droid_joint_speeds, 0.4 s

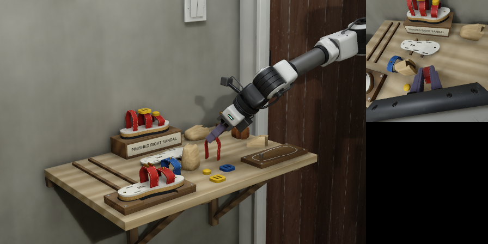R joints 14 96 -102 116 -136 62 81, 684 394 914, 55 43 -71, 61 -79 0, 15. Torso joints 651. Base. Camera -479 1044 1328, 87 -42 -27, -44 -90 -3

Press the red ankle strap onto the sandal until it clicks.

[-0.30, 0.23, 0.25, -0.13, 0.36, 0.31, 0.08, 1.00, 0.000, 0.000, 0.000, 0.000]
